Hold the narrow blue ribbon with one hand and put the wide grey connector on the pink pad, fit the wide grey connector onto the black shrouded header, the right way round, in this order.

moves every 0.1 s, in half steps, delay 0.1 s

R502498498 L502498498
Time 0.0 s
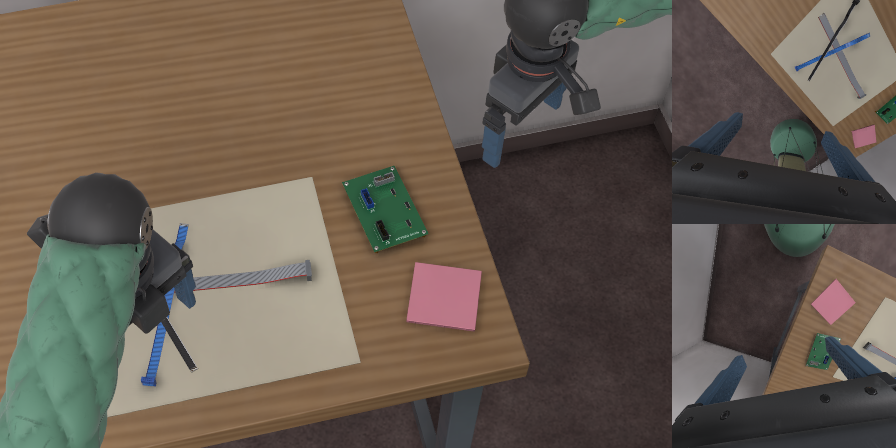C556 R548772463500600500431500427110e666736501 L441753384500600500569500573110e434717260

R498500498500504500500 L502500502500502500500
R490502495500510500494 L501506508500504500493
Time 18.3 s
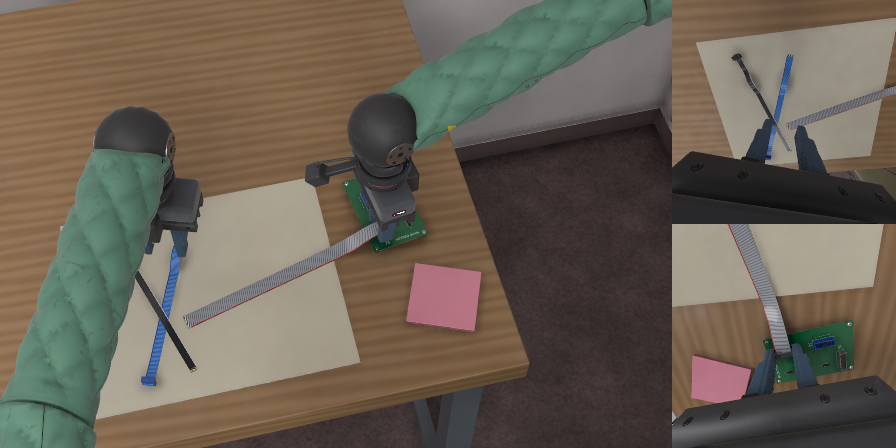C556 R505817458500600500465500594024e620735502 L436796438501600501599500488032e429734311

R504516498
hold
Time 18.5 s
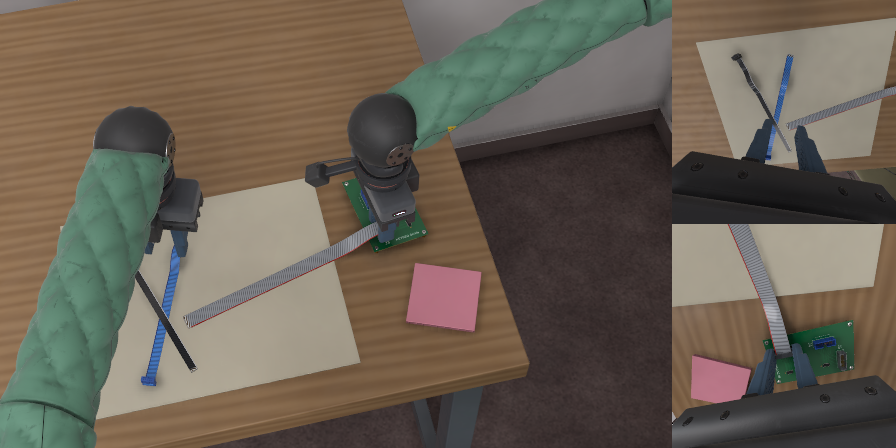C556 R505818458500600500465500594024e620735502 L436796438501600501599500488032e429734311

hold
hold
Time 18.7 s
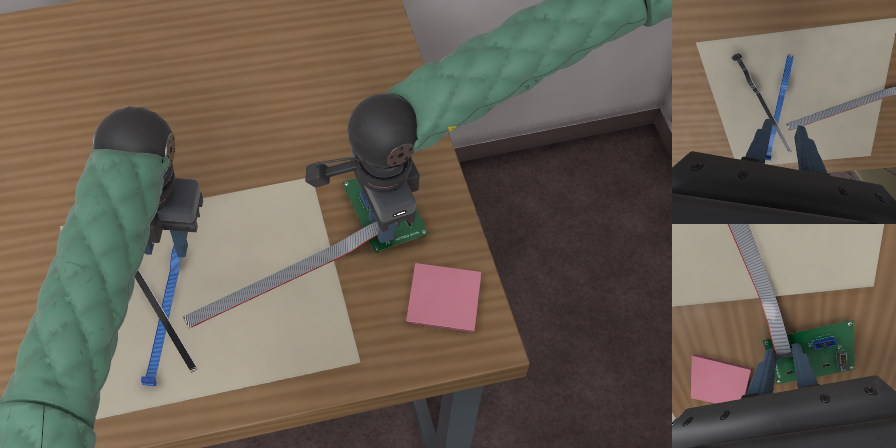C556 R505818458499600500465500594024e620735502 L436796438501600501599500488032e429734311

R502498498
hold
R502496498
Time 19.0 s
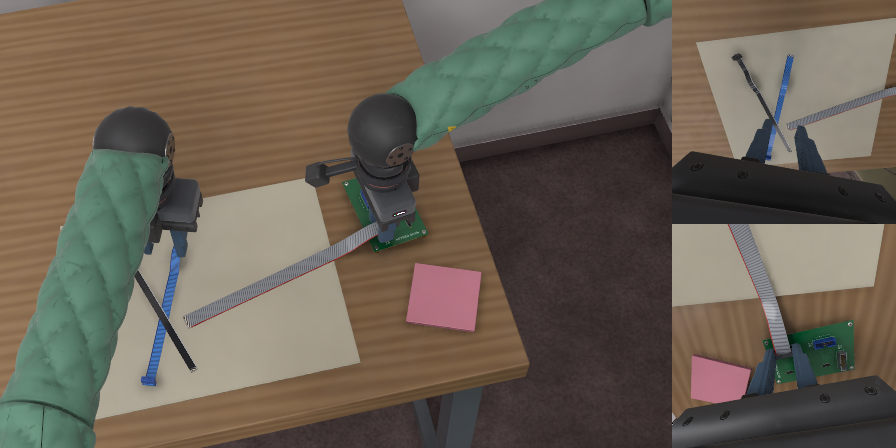C556 R505818458500600500465500594024e620735502 L436797438501600501599499488032e429734311

R502492498
hold
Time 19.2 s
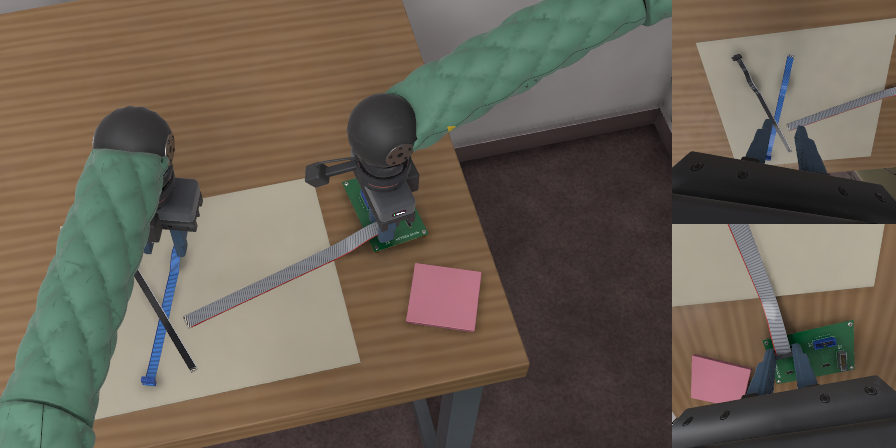C556 R505818458500600500465500594024e620735502 L436796438501600501599499488032e429734311

hold
R502496498
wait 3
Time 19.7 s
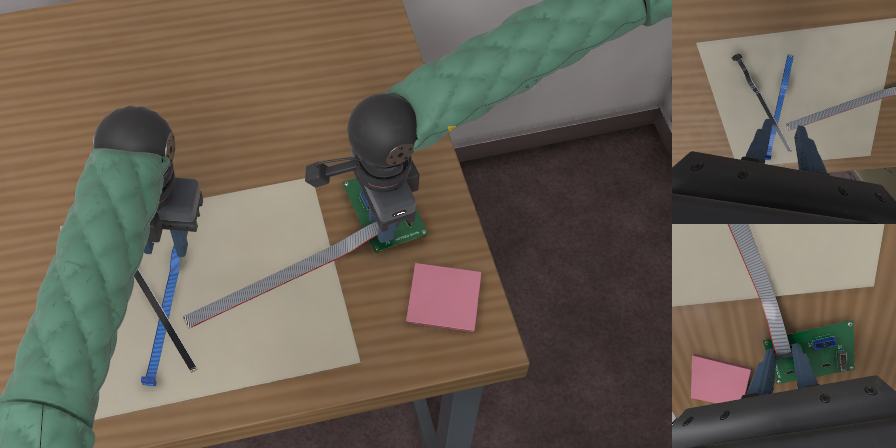C556 R505818458500600500465500594024e620735502 L436796438501600501599500488032e429734311

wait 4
R502494498500500500520
R502492498
R502486498
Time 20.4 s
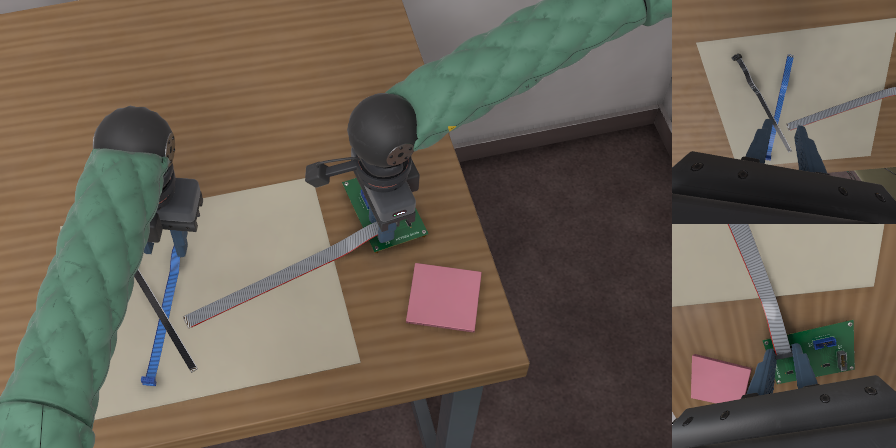C556 R505818458499600500465500594024e620735502 L436796438501600501599500488032e429734311

R504476498
R506464499
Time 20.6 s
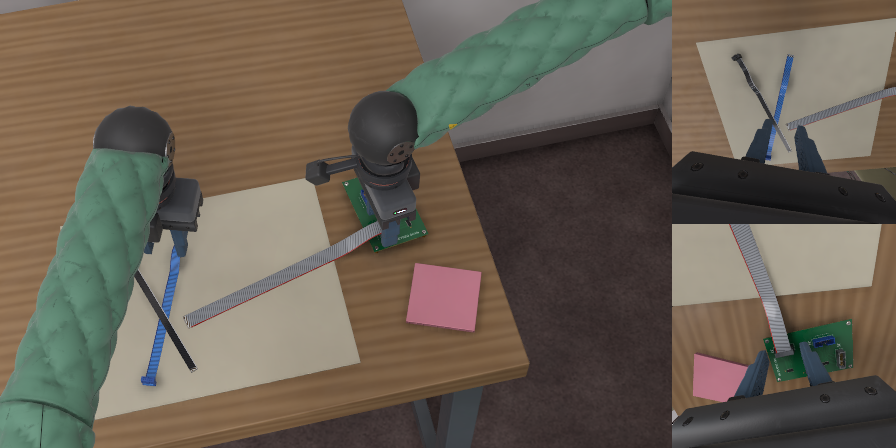C556 R505816458499600500465500594044e621735502 L436796438501600501599500488032e429734311

R512450501
R524438502
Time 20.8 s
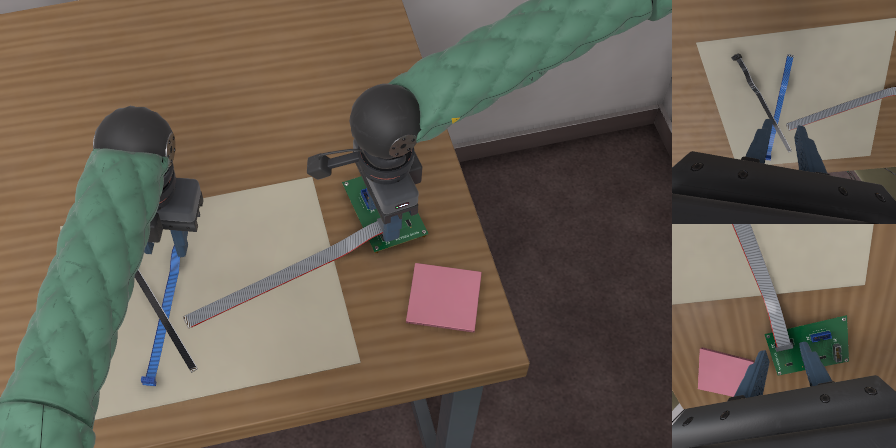C556 R506812458499600500465500594044e622733502 L436796438501600501599500488032e429734311

R536430502e530476497
R544426502
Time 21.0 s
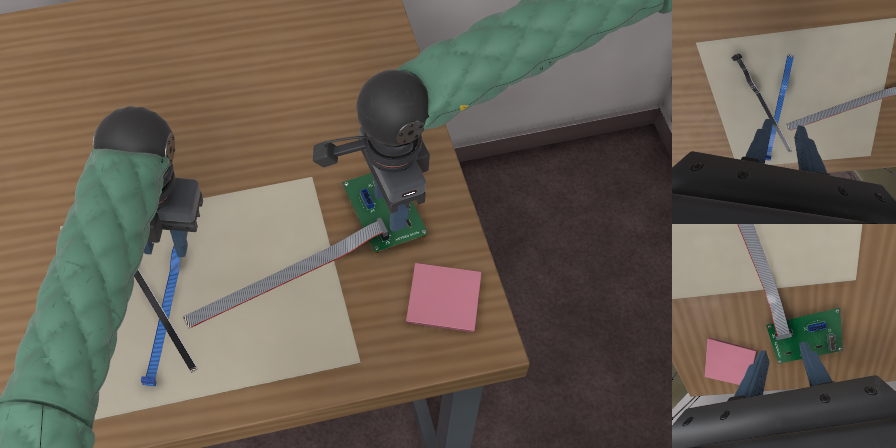C556 R508806459499600500465500594044e625731502 L436796438501600501599499488032e429734311

R548430503
R536448502
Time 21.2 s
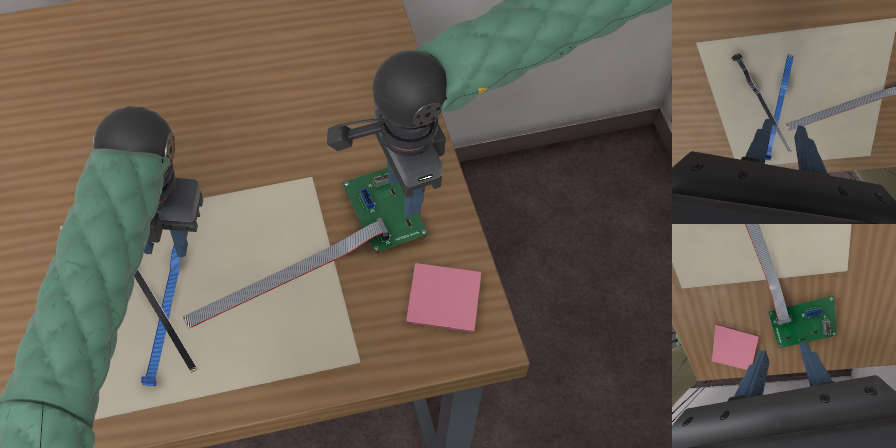C556 R513798459499600500465500594044e630728501 L436796438501600501599500488032e429734311

R524464502
R510484501
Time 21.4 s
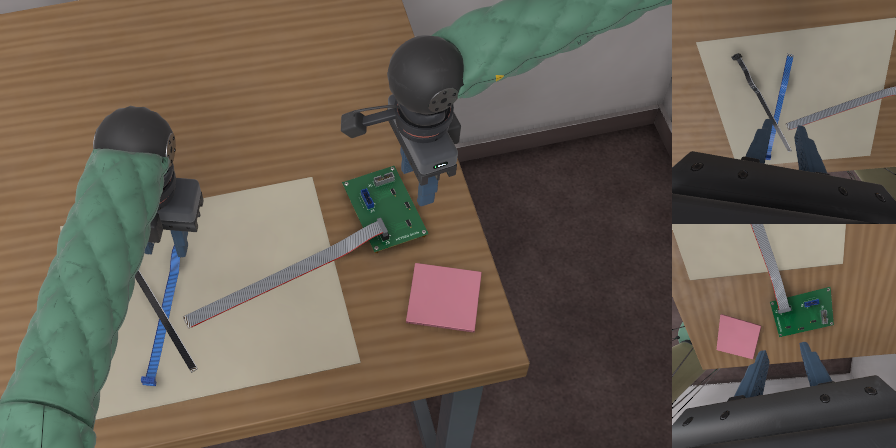C556 R517793459499600500465500594044e635726501 L436796438500600501599500488032e429734311

L500498498
hold
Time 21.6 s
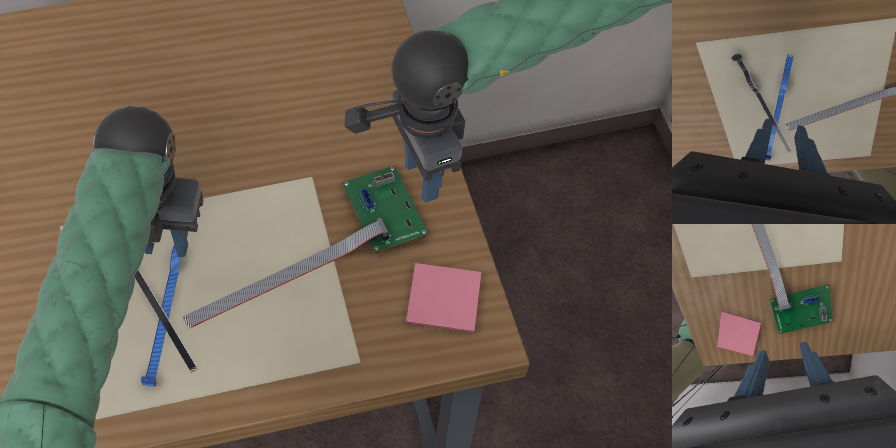C556 R517792460499600500465500594044e636726501 L436796438501600501599500488032e429734311

R502496496
R502496496
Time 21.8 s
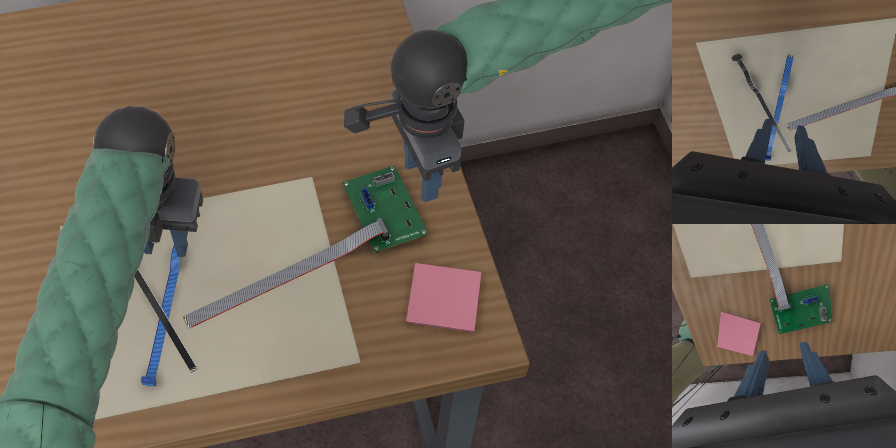C556 R517792460500600500465500594044e636726501 L436796438501600501599499488032e429734311

hold
hold
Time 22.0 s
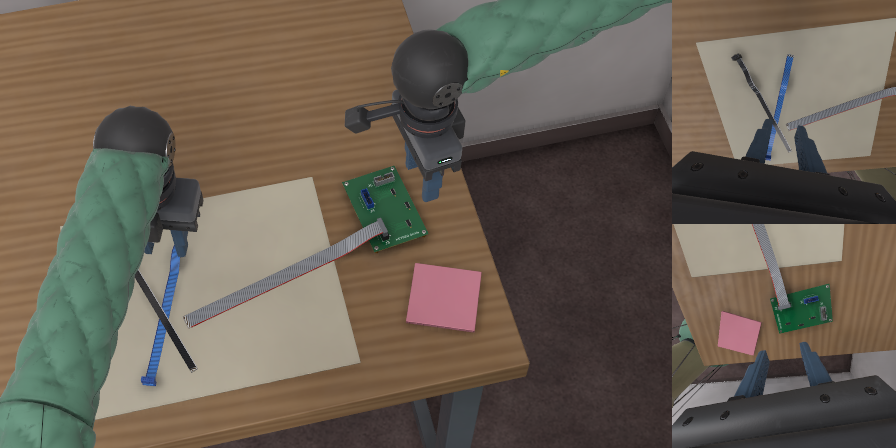C556 R517792459500600500465500594044e637726501 L436796438501600501599500488032e429734311

hold
hold
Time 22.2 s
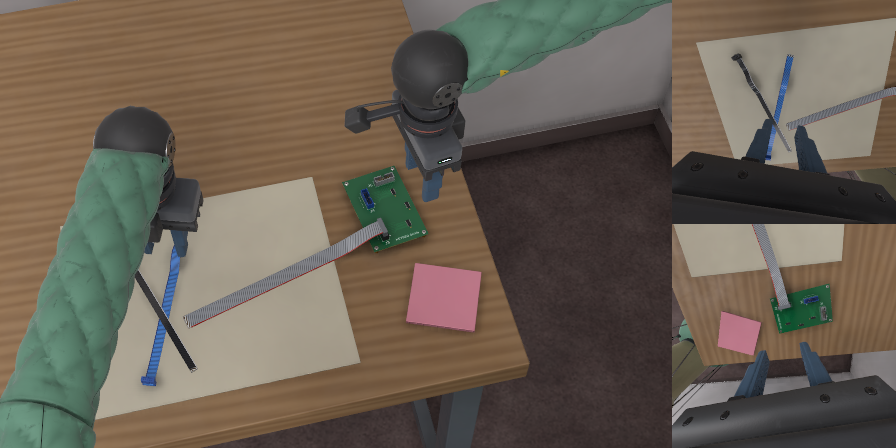C556 R517792459500600500465500594044e636726501 L436796438501600501599500488032e429734311

hold
hold
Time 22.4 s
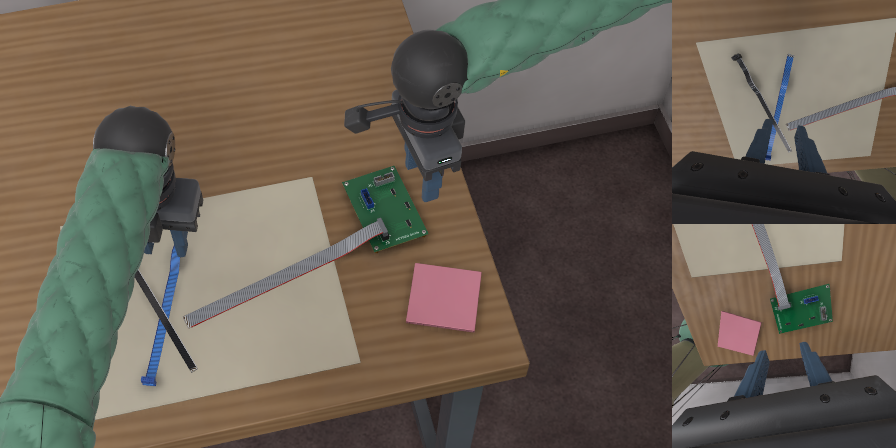C556 R517792459500600500465500594044e636726501 L436796438501600501599500488032e429734311

hold
hold
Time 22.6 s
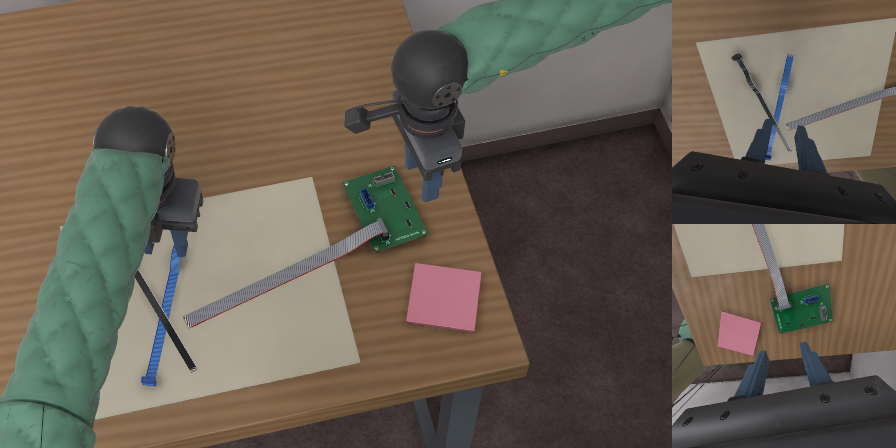C556 R517792459500600500465500594044e636726501 L436796438501600501599500488032e429734311

done
